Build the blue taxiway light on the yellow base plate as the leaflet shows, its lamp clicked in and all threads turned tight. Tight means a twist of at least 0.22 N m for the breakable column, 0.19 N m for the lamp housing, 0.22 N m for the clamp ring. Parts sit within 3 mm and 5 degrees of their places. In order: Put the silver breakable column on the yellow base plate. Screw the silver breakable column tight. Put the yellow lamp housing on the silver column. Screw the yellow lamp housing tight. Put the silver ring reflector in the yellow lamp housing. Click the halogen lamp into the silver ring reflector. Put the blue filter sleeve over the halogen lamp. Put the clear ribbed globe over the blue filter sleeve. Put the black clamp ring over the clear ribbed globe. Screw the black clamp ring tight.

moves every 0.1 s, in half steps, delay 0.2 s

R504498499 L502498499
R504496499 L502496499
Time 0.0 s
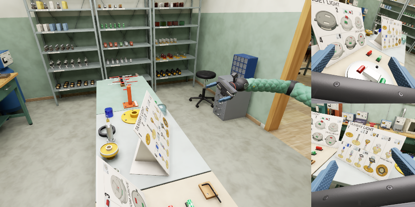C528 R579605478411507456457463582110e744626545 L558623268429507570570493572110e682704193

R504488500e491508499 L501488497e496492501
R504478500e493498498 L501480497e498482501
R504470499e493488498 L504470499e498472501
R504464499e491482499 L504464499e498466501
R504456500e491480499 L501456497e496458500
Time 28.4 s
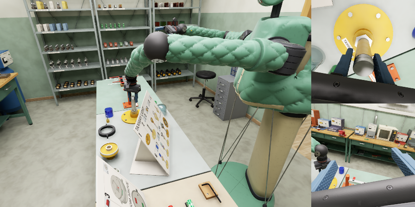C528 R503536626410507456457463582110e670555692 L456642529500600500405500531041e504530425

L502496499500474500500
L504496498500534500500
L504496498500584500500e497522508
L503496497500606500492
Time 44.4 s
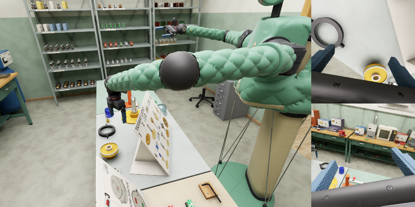C528 R503536626410507456457463582110e671553692 L442638461500600500578500437110e521539371

L481534406498426501500
L483538410498428501500
L485538422501436502500
L491532441501450502500
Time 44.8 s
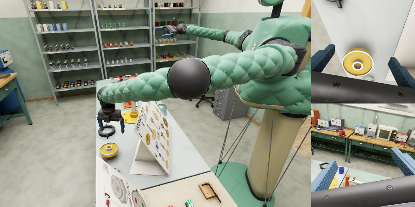C528 R503536626410507457457463582110e671554692 L437645440500600500599500490110e526542362

L496524463500466500500
L500514483500482500500
hold
hold
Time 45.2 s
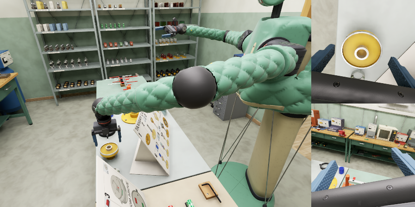C528 R503536625410507457457463582110e671554692 L435653428500600501596500529110e528546358

hold
L504524494e488512518
Re480540498 L505550491
L504554494
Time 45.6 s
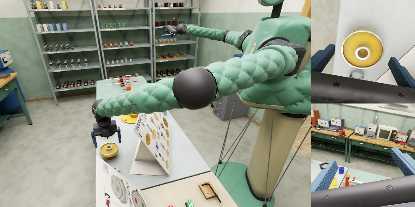C528 R503536626410507457457463582110e671554692 L435654427500600500595500531110e528546358

L503540497
L501520497
hold
hold
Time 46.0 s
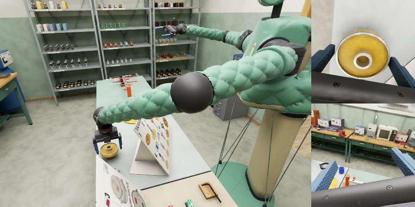C528 R503536626410507457457463582110e670554692 L435664426500600500595500531110e527550360

L504496498500500500483
hold
hold
L501500497
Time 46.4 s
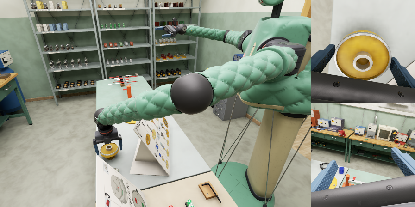C528 R503536626410507457457463582110e671554692 L435665426500600500595500531101e527551360

hold
L501500497500500500494
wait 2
L506474519500480500500
L509448544500460500500
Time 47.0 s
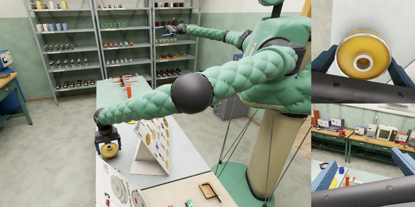C528 R503536626410507457457463582110e670554692 L435665426500600500595500531098e527551360

L514432572499442503500e478468531
Re484538498 L520430587500432500500e476464542
L523434594500428500500e468470550
L522440592500428500500e469474551
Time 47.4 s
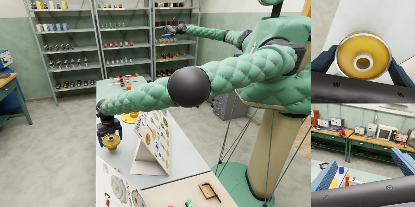C528 R503536625410507457457463582110e671553692 L437655438500600500579500561098e526546362

L519442594500426500500e469474556
L521442595502424499500e467476561
L521444593500426500500e469474562
L522442597500426500500e469472567
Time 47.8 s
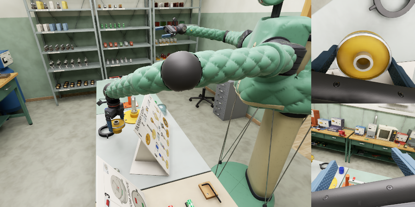C528 R503537626410507457457463582110e670554692 L442643458500600500536500593098e521538370

L522444597500426500500e468476571
L522446597500426500500e471476572
L522448597500426500500e473474576
L523448599500424500500
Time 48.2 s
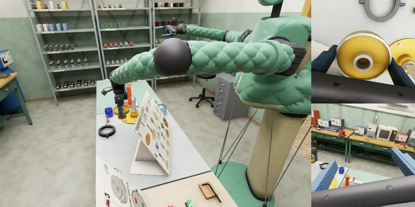C528 R503536626410507457457463582110e671554692 L446632479500600499481501598098e516531381

L522452597500426500500
L522454597501428502500
L524458602501426502500
L522462601502426499500e480478599
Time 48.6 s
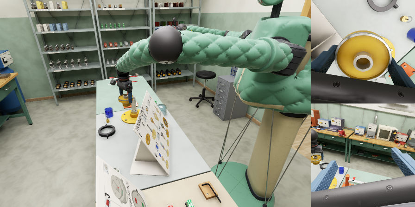C528 R503536626410507457457463582110e670554692 L450622501500600499432501573098e511523396

L521478595502430499500e482488598
L519494585500438500500e483502591
L515514559500452500500e486512572
L506522526501468502500e490518545
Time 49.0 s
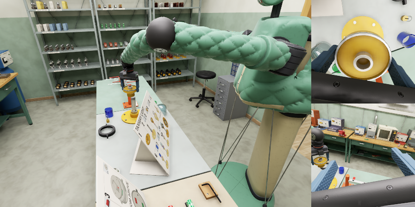C528 R503536626410507456457463582110e670554692 L455617523500600500404501528098e508517413

L503516503501484502500
hold
L503494497
hold
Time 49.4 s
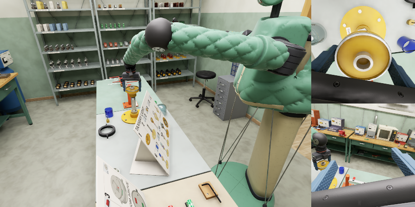C528 R503536626410507456457463582110e670554692 L456621529500600499400500508098e507518422

L504496498500500500500
hold
L501498497
L501502497
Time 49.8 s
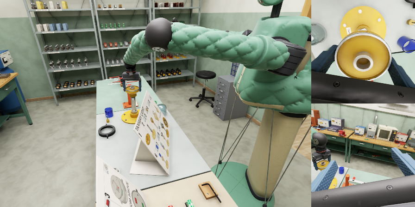C528 R503536626410507456457463582110e671554692 L456621529500600499400500508098e507518422

L501506497
L501510497
L501514497
L501516497
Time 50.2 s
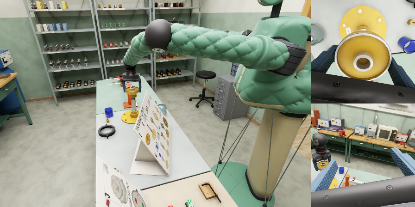C528 R503536626410507456457463582110e670554692 L456623529500600500400500508098e507519422

L501510497
hold
hold
hold
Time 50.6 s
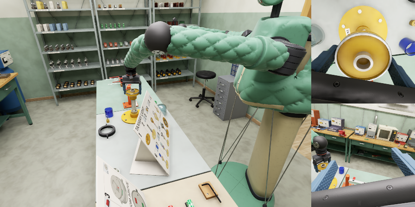C528 R503536626410507456457463582110e670554692 L456627529500600499400500508098e506521423

L502498499500544500500
L502498499502588499500
L501498497502606499500
L503498497500604500500e494530507
L501498497500608500500
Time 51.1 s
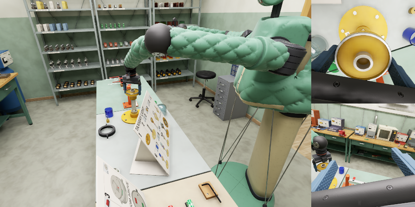C528 R503536626410507456457463582110e670554692 L456627529500600500408500539098e506523421

L501498497500608500500
L501498497500608500500e495528509
L501498497500608500500
L501498497500606500500
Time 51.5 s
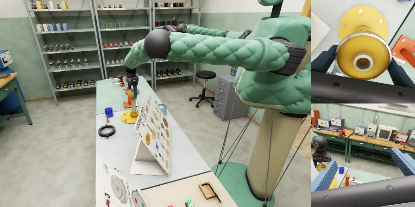C528 R503536626410507456457463582110e670554692 L456627529500600500463500593098e505528419

L501498497500608500500
L501498497500606500500e496524510
L501498497500608500500
L501498497500606500500
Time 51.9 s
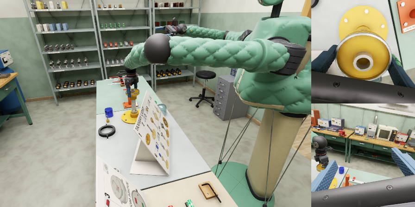C528 R503536626410507456457463582110e670555692 L456627529500600500540500592098e505531418

L501498497500606500500e496520512
L501498497500606500500
L501498497500606500500
L499498498500606500500
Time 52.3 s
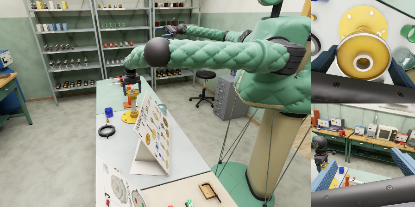C528 R503536626410507456457463582110e670554692 L456627529500600500594500534098e505534417

L499498498500604500500e497516514
L499498498500604500500
L500498500500606500500
L499498498500606500500
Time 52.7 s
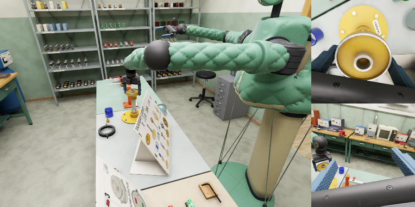C528 R503536626410507456457463582110e670554692 L456627529500600500590500457098e505536416

L499498498500606500500e497516514
L502498499500608500500
L502498499500604500500
L502498499500606500500
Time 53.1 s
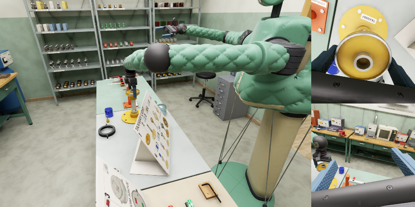C528 R503536626410507456457463582110e670555692 L456627529500600500532500405098e505538416

L502498499500608500500e496516517
Re487534499 L502498499500608500500
L502500499500600500510
L502500499500566500508e498510516
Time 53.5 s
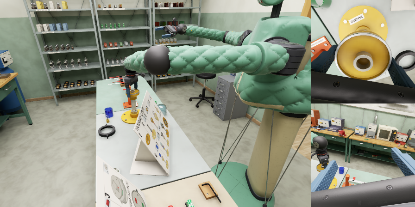C528 R503536626410507456457463582110e670554692 L456627529500600500455500411098e505540415

Re487538499 L502500499500534500500
L501498497500512500500
hold
hold
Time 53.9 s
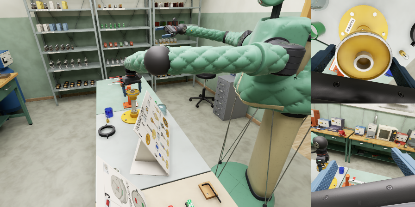C528 R503537626410507456457463582110e670555692 L456628529500600500416500445106e505541416

hold
hold
L502498499
hold
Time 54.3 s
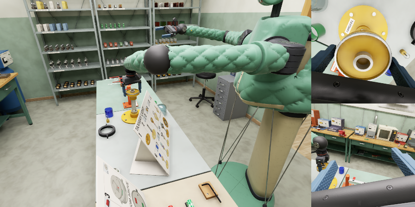C528 R503536626410507456457463582110e670554692 L456627529500600500416500446106e505540415

hold
hold
L503496497500454500500
L503496497500408500500
L501498497500392500500
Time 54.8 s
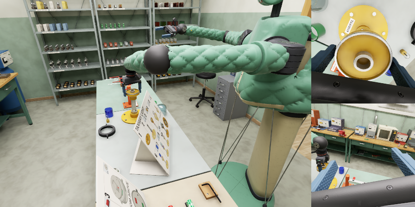C528 R503536626410507456457463582110e670554692 L456628529500600500416500446106e505540416

L500498496500392500500
L501496497500388500500
L501496497501392502500e498498516
L503496497501388502500
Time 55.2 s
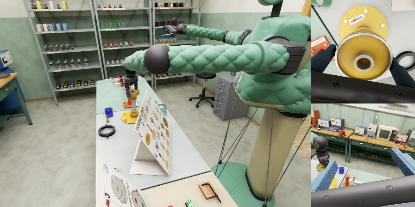C528 R503536626410507456457463582110e670554692 L456628529501600500475500403106e505540416

L503496497500392500500
L501496497500390500500e497502519
L501496497500390500500
L503496497500390500500e498498516
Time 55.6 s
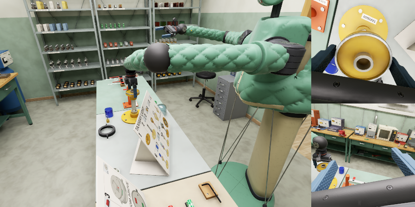C528 R503536626410507456457463582110e670555692 L456627529500600500554500416106e505538416

L503498497501388502500
L502496499501390502500e498494520
L504496498500392500500
L504496498500392500500
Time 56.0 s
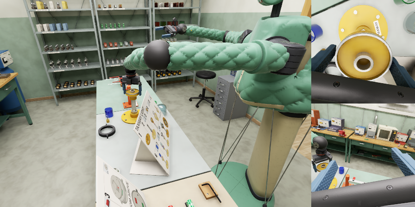C528 R503536626410507456457463582110e670554692 L456627529500600500599500483106e505536416

L502496499500390500500
L501496497500388500500e498496520
L503496497501388502500
L503498497501390502500
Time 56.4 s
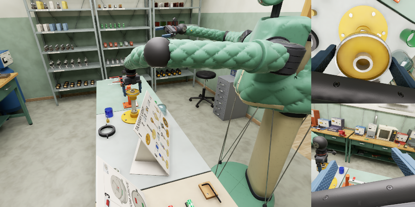C528 R503536626410507456457463582110e670555692 L456627529500600500580500560106e505533417

L502498499500390500500e498494522
L502496499500392500500
L502496499500390500500
L501496497500390500500
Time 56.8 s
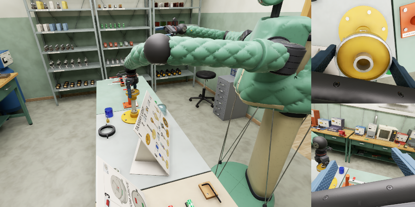C528 R503536626410507456457463582110e670555692 L456628529500600500509500600106e505530418

L500496496500390500500e499488524
L503496497500390500500
L504496498500392500500
L502498499500392500500
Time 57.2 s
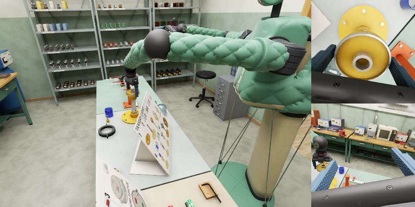C528 R503536626410507456457463582110e670555692 L456627529500600500433500574106e505526420

L501496497500396500487
L501496497500430500500
hold
L501496497500534500500
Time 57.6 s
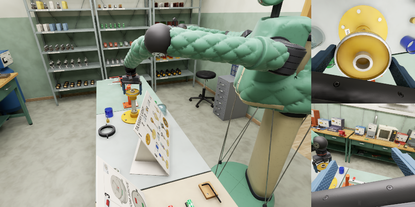C528 R503536626410507456457463582110e670555692 L456627529500600500400500503102e506522422

L501496497500584500500
L501498497500608500495e494530507
L501498497500610500500
L501498497500612500500
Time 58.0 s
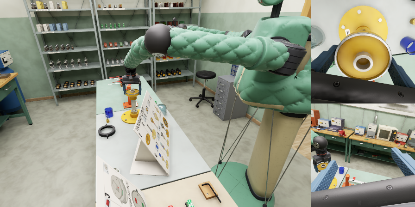C528 R503536626410507456457463582110e670555692 L456627529500600499402500521097e506524422

L501496497500610500500
L501498497502608499500e495526509
L501498497500608500500
L501498497500612500500
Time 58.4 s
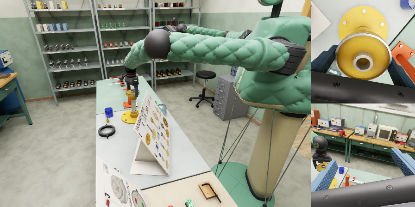C528 R503536626410507456457463582110e670555692 L456627529500600499449500586097e505528420

L499498498500610500500
L499498498500608500500
L501498497500610500500e496520512
L500498500500610500500
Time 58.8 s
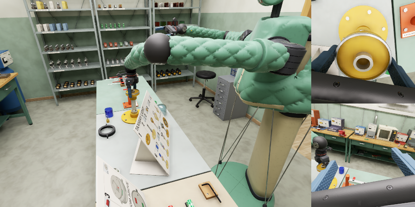C528 R503536626410507456457463582110e670555692 L456627529500600500528500596097e505531418

L500498500500610500500
L502498499500608500500
L502498499500612500500
L502498499502612499500e496518512
